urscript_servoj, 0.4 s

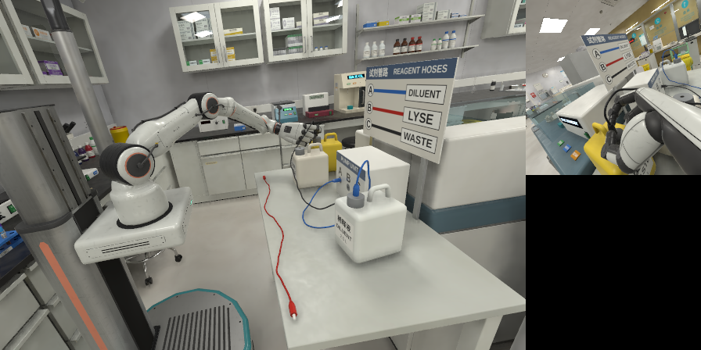R joints -46 65 53 124 -86 25, 820 416 189, 89 9 -46, 18 -97 15, 0, tips 29 51 153, 36 80 156, 9 63 90, -14 60 80, -31 59 72. Torso joints 519. Base. Camera 370 -725 495, 11 92 -38, 98 -17 -11
servoj([-0.7997, 1.1277, 0.9192, 2.1667, -1.4967, 0.4352])
rq_move(255)
set_thumb([0.029, 0.051, 0.153])
set_index([0.036, 0.080, 0.156])
set_middle([0.009, 0.063, 0.090])
set_ring([-0.014, 0.060, 0.080])
set_little([-0.031, 0.059, 0.072])
set_torso([0.519])
set_base([0.000, 0.000, 0.0000])

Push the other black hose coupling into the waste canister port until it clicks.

servoj([-0.7753, 1.0996, 0.9687, 2.1891, -1.3870, 0.4732])
set_thumb([0.028, 0.071, 0.144])
set_index([0.030, 0.063, 0.146])
set_middle([0.009, 0.064, 0.090])
set_ring([-0.014, 0.061, 0.080])
set_little([-0.030, 0.059, 0.073])
set_torso([0.518])
set_base([0.000, 0.000, 0.0003])
